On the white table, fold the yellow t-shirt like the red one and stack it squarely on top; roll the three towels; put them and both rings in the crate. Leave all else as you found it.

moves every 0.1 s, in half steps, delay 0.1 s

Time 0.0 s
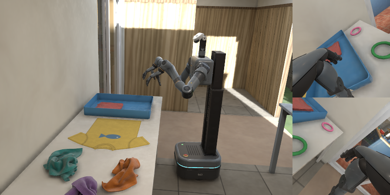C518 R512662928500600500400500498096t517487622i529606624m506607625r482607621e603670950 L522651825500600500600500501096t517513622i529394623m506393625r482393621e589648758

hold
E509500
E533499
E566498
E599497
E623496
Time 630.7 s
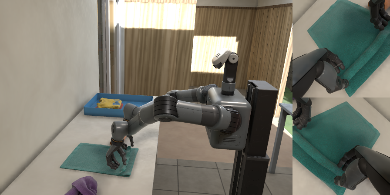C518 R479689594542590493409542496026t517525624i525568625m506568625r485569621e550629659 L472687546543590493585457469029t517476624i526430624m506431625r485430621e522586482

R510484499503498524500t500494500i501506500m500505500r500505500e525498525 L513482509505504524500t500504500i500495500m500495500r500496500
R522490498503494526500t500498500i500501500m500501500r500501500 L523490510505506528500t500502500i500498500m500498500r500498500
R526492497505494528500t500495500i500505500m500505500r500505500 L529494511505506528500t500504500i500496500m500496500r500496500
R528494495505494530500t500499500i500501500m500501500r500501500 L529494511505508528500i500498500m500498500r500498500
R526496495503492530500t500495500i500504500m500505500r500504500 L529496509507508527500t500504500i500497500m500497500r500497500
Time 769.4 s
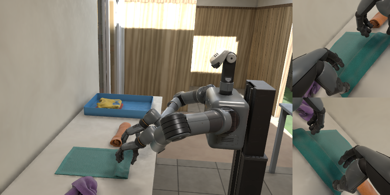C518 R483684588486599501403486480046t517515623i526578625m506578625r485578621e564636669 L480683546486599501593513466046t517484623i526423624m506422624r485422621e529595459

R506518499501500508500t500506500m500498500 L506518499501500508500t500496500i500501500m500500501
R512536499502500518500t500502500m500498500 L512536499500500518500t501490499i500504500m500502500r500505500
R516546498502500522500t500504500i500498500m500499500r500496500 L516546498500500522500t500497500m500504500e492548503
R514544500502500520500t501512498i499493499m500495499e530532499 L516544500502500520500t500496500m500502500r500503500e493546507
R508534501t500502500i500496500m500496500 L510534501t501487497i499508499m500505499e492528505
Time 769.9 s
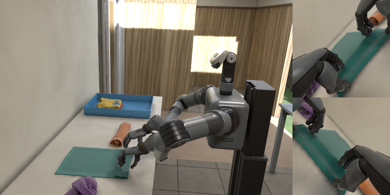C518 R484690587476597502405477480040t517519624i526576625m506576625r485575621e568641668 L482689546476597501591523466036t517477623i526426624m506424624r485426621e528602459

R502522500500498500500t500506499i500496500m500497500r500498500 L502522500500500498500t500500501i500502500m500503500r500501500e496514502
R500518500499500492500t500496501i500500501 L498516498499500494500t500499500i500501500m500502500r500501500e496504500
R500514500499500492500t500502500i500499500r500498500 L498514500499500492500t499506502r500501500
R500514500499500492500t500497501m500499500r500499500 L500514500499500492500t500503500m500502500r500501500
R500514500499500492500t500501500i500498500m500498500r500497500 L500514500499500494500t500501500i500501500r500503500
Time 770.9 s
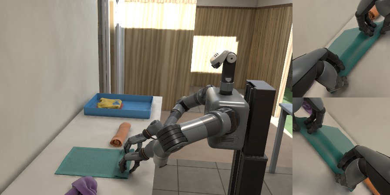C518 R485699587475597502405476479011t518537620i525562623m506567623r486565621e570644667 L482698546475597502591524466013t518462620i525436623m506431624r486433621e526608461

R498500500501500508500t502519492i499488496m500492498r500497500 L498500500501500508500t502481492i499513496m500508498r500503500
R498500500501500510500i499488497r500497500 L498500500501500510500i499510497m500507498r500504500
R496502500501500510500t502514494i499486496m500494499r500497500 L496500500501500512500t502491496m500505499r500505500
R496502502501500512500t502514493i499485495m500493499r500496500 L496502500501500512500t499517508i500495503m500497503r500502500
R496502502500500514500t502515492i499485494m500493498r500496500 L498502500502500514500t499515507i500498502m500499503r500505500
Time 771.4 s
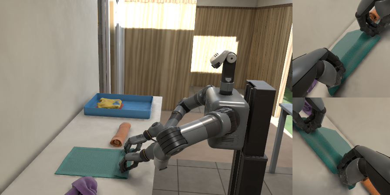C518 R483699587467594503408468479000t518548618i525558623m506561622r486561621e571647666 L481698546467594502589532466000t518449617i525441623m506441622r486438621e527610461

R498504500500500516500t503515493i499487495m500492498r500496500 L498502500502500516500i500500501m500501502
R500504500502500518500i499487495m500492498r500497500 L500504500500500518500t499503502i500504500m500504500r501506500e497516506
R502504500501500512500t503516492i499486494m500491497 L504506498t499500501m500505500r501506500
R504506502t503516492i499485494r500498500 L504506498500500504500i500504500m500505500r501506500
Rt503517491m500490496r500498500 L502506498t500500501i500504500m500505500r501506499
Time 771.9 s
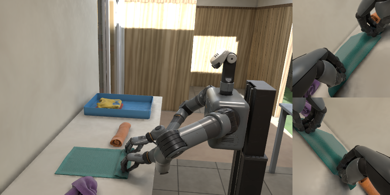C518 R483699587455589503412457479000t518549618i524556623m506560624r487556621e575651666 L480697546455589503584543467000t517458622i524442624m506443624r487445621e526614462

L502504498500500498500t500500501i500504500m500505500r501506499
R504498502499500492500i499484493r500498500e490486505 L504500500499500490500i500505500m500505500
R508492501500500484500 L508494499498500484500t500499501i499506500m500505500
R510488499500500480500 L510488499498500480500i499507499m500506499
R510486499498500478500i499484493 L510488497498500478500t500496500i499507498
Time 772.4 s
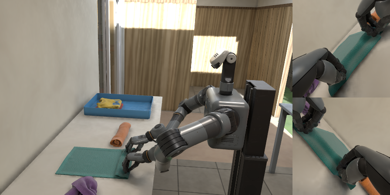C518 R485698587462593503409464479000t517550618i524556623m506560624r487554621e574648667 L482697546462593503587536466000t517458624i524446626m506449625r487452621e527613461

R510488499497500476500m500490496 L510488499497500476500t502486495i499511496m500506497
R508490499499500476500t504518491 L508490499497500476500t504472487i499518492m500509495
R504494500500500484500 L504494502498500484500t506464480i498523489m500512493
R502498500499500494500 Lt506466481
Rt504518490i499483493m500489496r500499500
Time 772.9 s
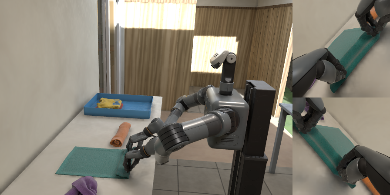C518 R487696587479598502404480479000t517550619i524556624m506560624r487553621e570643668 L484695546479598501592520466000t516454623i524448625m506451625r487452620e528606460

Lt501503500i500501499m500498499r500496500
Lt501503500
Rt504519490i499483492m500488496r500499500 Lt501502500
Lt503482492i499512495m500505497
R502498500499500494500t504520489i499482492m500488495 L502498500501500494500t502483494i499511496m500505498e500488500
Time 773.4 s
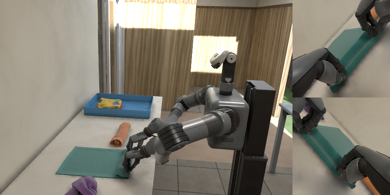C518 R487696587479598501404480479000t517549619i524555624m506559625r487552621e570643668 L484695546479598501592520466000t516458623i524447625m506449624r487449620e527606460

R504494500498500482500r500499500 L506496499500500482500t501493497i500505498m500502499e498472504
R502492500497500476500 L502492498497500476500t501499499i500502499m500501500
R496490498497500474500 L494490501497500474500t501500499m500501500
R490490501499500474500 L488490501497500474500t500498499
R486488500499500474500 L486488502499500476500
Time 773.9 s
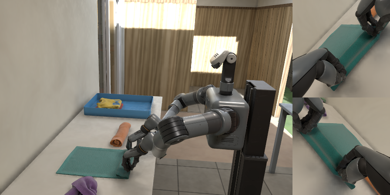C518 R488695587497600500402497479000t517549619i524555624m506559625r487551621e566639668 L485693546497600500594503466000t516458622i524447625m506449625r487448620e527600461

R486488500497500476500 L488488501499500476500
R488488501497502476500 L488490501497498476500
R486492502499502474500t504521489 L484492500497500474500
R480496502499500472500e464478480 L480496500497500472500t500498499
R476498501497500472500e463482476 L476500501497500472500
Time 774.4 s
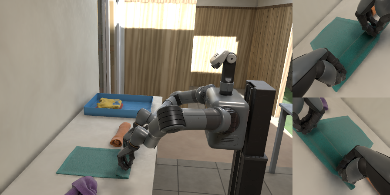C518 R485692587521598499404520479000t517549619i524555624m506559625r487551621e557634665 L482691546521598499592480466000t516458622i524447625m506449625r487448620e525591466

R474500501497500472500e465486474 L476502501497498472500
R476502501497500472500 L476502501499498472500i500502500
R476500501497500474500i499482491r500499500 L476502503499500472500
R474506501498500480500 L476508503498500478500e484514534
R468514503499500490500 L470514503499500490500i500502499
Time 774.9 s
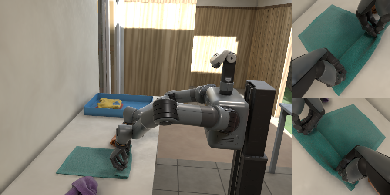C518 R479692588545589497412543479000t517549620i524555624m506559625r487551621e547630657 L476691547545589497584457467000t516458622i524448625m506449625r487448620e521588477

R474516503500500504500 L474514501500500504500
R488510501502500516500 L488510499500500516500
R500504500503500524500 L500504498501500524500t502484495i499511496m500507498r500504500
R504504502503500528500 L504502500503500526500t504472488i498518493m500510496
R498504502502500520500t504518490i499484492m500489495r500501500 L498504500502500520500t504476490i499515494m500508496r500502500e505492491
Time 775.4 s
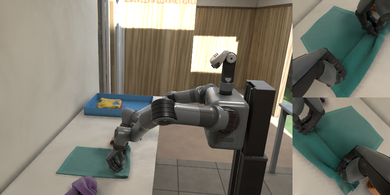C518 R474695588536593498409535479000t517549620i524555624m506559625r487550621e546632655 L471694547536593497588466466000t516457622i524448625m506450625r487450621e519589480

R488504501t502505497i499492496m500494497r500505500 L488504501501500508500t502491496i500505497m500500498r500495501
R484504500500500502500t501489503i500503500m500500499r499510500 L484504502500500504500t501504500i500497500m500495499r499493500
R488502499501500508500t500482504i501507500m500503499r499511500 L490502501501500508500t501514501i501489499m500493498r499491500
R496500500501500512500t500481504 L496500500501500510500t501508502i500496500m500495500r500495500
R500498500499500512500i501506501m500506501r500505500 L500498500501500512500t501510501i501493500m500491501r499492500e503500492
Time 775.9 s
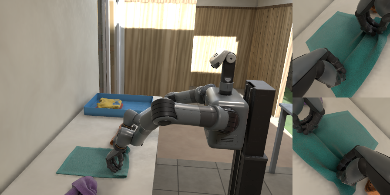C518 R471696588526596499406526479006t517537622i525559624m506560624r486560621e548633657 L469695547526596498591475466002t516462623i524443625m506445623r487444621e520589479

R496500502499500512500t500494501i500504501m500506501r500504500 L496500500501500512500t500504500m500494501r500495500
R492500503502500514500t500494500i501506500m500507500r499506500 L492500501502500514500t500509500i501491500m500490501r499491500
R492500501502500514500t500496500m500504500 L492500501502500514500t500503500i500497500m500497500r500497500
R492500499501500512500t500493500i501508500m500509500r499508500 L492498499501500512500t500507500i501493500m500492500r499493500
R496500498501500508500m500506500 L494500501501500508500t500508500i501491500m500489500r499492500
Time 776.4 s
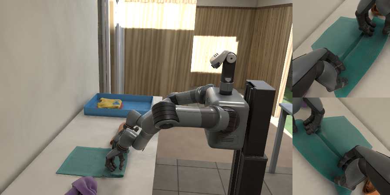C518 R470696589516599499403515479024t517526624i525566624m506567624r486567621e551634659 L467695547516599499593485466020t517471624i525435625m506435625r486435621e521591475

R498500500m500504500 L498500500i501492500m500491500
Lm500496500
hold
hold
R502490500501500506500t500499500i500501500 L500490500501500506500i500499500
R502480500501500512500r500501500e509492513 L502482500499500512500t500501500
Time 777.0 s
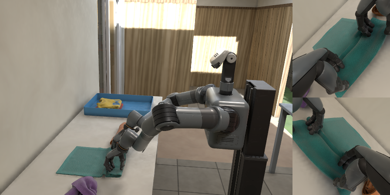C518 R469696588512599499403512479034t517521624i526572625m506573624r485573621e551635659 L466695547512599499593488466036t517479623i526427625m506427624r485427621e521592474

R504476500502500516500 L506478499500500514500
R506476499500500514500t500499500i500501500m500501500 L506476499502500514500r500499500
R506478499500500514500 L506476499502500514500
R506478499502500516500i500499500m500500501 L506480499502500516500i500501500r500500501
R516490500502500520500i500499500 L516490500502500520500r500501500
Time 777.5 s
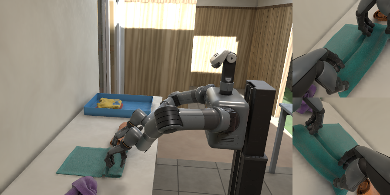C518 R470690588500600500402500479037t517520624i526573625m506573624r485574621e554634662 L467689547500600500594500466037t517480623i526427625m506427624r485426621e523593469

R528500499503500524500t500501500i500499500r500499500 L530500497501500524500e510522477
R536506498503500526500m500499500 L536504498501500526500t500495500i500502500m500501500
R534504496503500526500 L534504498503500526500t500499500i500501500
R522504498502500516500 L522504500502500516500
Li500499500
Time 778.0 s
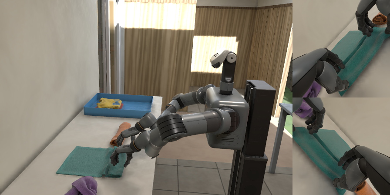C518 R476689588478598502405479479035t517521624i526572625m506573625r485573621e563639666 L473688547478598501592521466033t517477623i526428625m506427624r485427621e526599463

hold
hold
R498518500500498504500t500499500i500501500m500501499r500501500 L502516500500498504500t500502500i500499500m500499500r500499500
R498532500501496510500 L504530500501498510500t500501500
R500532502500496504500 L502532500500498504500
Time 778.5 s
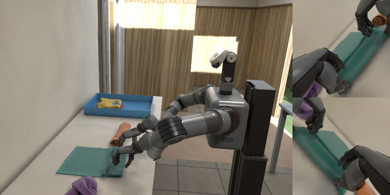C518 R476690588475597502405476479035t517521624i526573625m506573625r485573621e565641666 L474689547475597501591524467035t516479623i526427625m506427624r485427621e526601462

R498522502500498496500t500501500r500499500 L498522500500498496500t500499500i500501500r500501500
R500516500499500494500t500501500i500499500m500499500e492496499 L498516500499500494500m500501500
R500514500499500494500i500498500m500498500r500498500 L500516500499500494500m500502500r500502500e495498507
R498514500499500492500t500504499m500499500 L500516500499500492500t501496500i500502500m500501500r500501500
R498514500499500492500t500502500i500498500m500499500r500498500 L500512500501500494500t500498500i500502500m500502500r500502500
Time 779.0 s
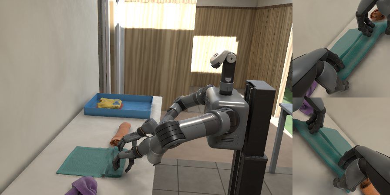C518 R476697588476597502406477477035t517521624i526572625m506573624r485572621e565643666 L474696547476597501592523468035t517479623i526428625m506427624r485428621e525605464

R498510500500500498500t500504499r500495500 L498508500t500496500i500503500m500501500r500503500
R498506500500500502500t501512498i499493499m500497500 L496504498500500502500t501488497i499507498m500504499r501506500
R496506500500500504500t502522494i499488497m500494498r500496500 L496504498498500504500t502478494i499513497m500507498
R494504501501500506500t502523493i499486496m500493498r500497500 L496502500499500506500t502476492i499513496m500508498r500505500
R496500500501500508500t502521492i499487496m500492498r500497500 L496500502501500508500t503476490i499514496m500509498
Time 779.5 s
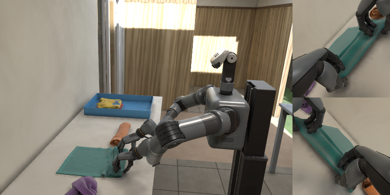C518 R476699588477597501405478477016t518534621i525565624m506569624r486567621e564643665 L473698547477597501592522468015t518466621i525436623m506432623r486433621e524606465

R498498500501500510500t502517493i499488496m500492498r500496500 L498500500501500508500i499512496m500508498r500504500
R498500500499500510500t502516493i499487496m500493499r500496500 L498500500501500510500t502483492i499513496m500507498r500504500
R498502502499500510500t502517492i499486495m500493498r500496500 L496500500501500512500t502482492i499514495m500507498r500504500
R496502502501500512500t502517492i499484495m500493499r500496500 L496502500501500512500t502481491i499515495m500507498r500503500
R496502500502500516500t502518491i499483494m500493498r500497500 L496502498500500514500i499516494m500508498r500503500
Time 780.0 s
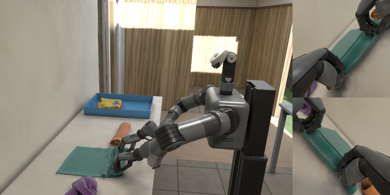C518 R474699588469595501407470477001t519544619i525561623m506561622r486562621e567646664 L472698547469595502590530468002t518457619i525440623m506438623r486439621e524609465

R498502500502500518500t502519491m500493498r500497500 L500502498500500518500t502480491i499517494r500503500
R500504500500500518500i499482494m500493498 L500502500502500520500m500508497
R500502500500500514500t502520490r500498500 L500502500501500512500t502479490i499518494m500508497r500502500
Ri498481493m500492497r500498500 Li498519493m500509497r500502500e497502506
Rt502521490i498480493m500492497r500498500 Lt503478489
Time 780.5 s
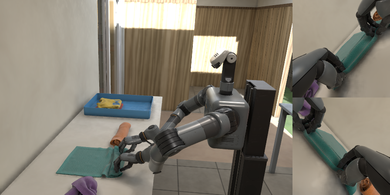C518 R474699588455589502413457477000t519544620i525561624m506560623r486557621e571651663 L471698547456590503585543468001t518456620i525439624m506440624r487443621e525614465

Rr500498500 Li498519492m500510496r500502500
Rt502522489i498480492m500492497
Rt503523488i498479491m500491496r500498500 Lt503477488i498520492
hold
L502500500
R512496501501500494500 L512494499500500496500
R524490499501500492500e499482512 L522490498499500492500t503476488m500510496
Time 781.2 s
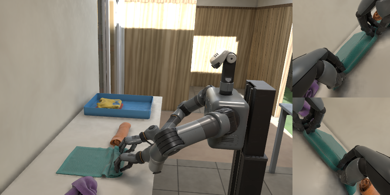C518 R474699588455589502413457477000t519544620i525561625m506558624r487554621e571651663 L472698547456590502585543468000t518457620i525440624m506441624r487446621e524613465

R520492498499500494500t503524488 L518492500r500501500
L508496499
R500500500 Li498521492
Rm500491496
Lt503475487m500510495r500501500
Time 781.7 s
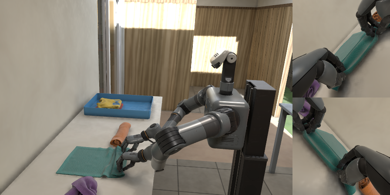C518 R477698588459591502411460477000t519544620i525561625m506558624r487554621e571649665 L475696547459591502586540468000t518457621i525440625m506441624r487446621e525611464

Ri498478491 Li498521491
R508496499500500498500 L508498499500500498500
R520492498499500494500r500499500 L520492498499500494500
R528490499500500486500 L528488497498500486500
R530492499499500476500 L528490499499500476500e503468492
